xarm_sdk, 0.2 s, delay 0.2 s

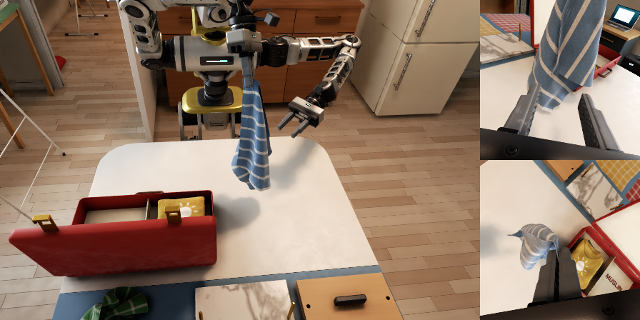R 455 65 430, 51 10 -86, 76 -52 39, 2. L 379 210 213, 61 -74 -26, -77 -64 0, 45. Base. Camera 1170 -54 841, -72 10 -68, 11 99 3
right.set_servo_cartesian([454.9, 64.6, 430.2, 155.4, -19.7, 64.5])
right.set_gripper_position(14)
left.set_servo_cartesian([379.1, 209.6, 212.8, 179.7, -74.6, -50.2])
left.set_gripper_position(347)
base.move(0.0, 0.0, 0.0)

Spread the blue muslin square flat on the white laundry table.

right.set_servo_cartesian([454.9, 64.6, 430.3, 155.4, -19.7, 64.5])
right.set_gripper_position(1)
base.move(-0.1, 0.0, 0.0)
